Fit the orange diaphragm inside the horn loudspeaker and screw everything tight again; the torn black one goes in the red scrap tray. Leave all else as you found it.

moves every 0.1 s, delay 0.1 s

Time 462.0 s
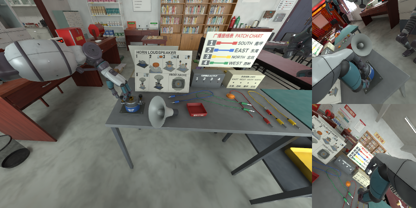C541 R615531335519591538503461592040t522517645i522599647m509554593e666553215 L449592375501600501406500535029t521467653i530418654m506417655e356531302

L500500502499554502500e545493539
L500500502499554502500e545488535
L501499502499554502500
L501501501500554503500e538481524
L500501501500554503500t500498501i500502501m500503500e534465519
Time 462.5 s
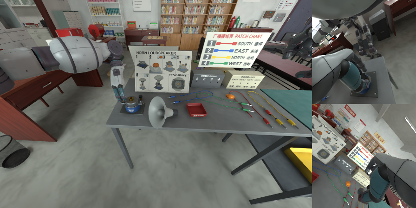C541 R615532335519591537503461592040t522517645i522599647m509554593e666553214 L449594376502600500479500598029t521467653i530418654m506417655e377530319

L501498502500554503500t500495501i500505501m500505500e532458512
L501497501500546502500t500492500i500505500m500505500e521469506
L500499500500526502500t500494500i500507500m500506500
Lt500499500m500505500
L498500500t500487496i499509497m500503498
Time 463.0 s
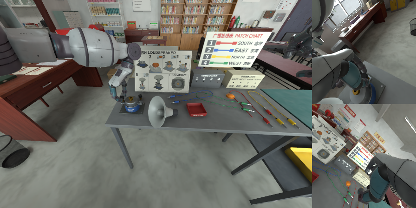C541 R615531335519591538503461592040t522517645i522599647m509554593e666553215 L449593377501600499557500582020t522463654i530422655m506423655e389515324

Lt502472490i499518493m501506496
L499500500501492501500i499515494m501505497
L499500499501471501500t504469488i500518493m501506497e494502497
L498500498501454501500t505464486i499522491m500508497
L498499498500447500500t506461483i499525489m500510496e478508489
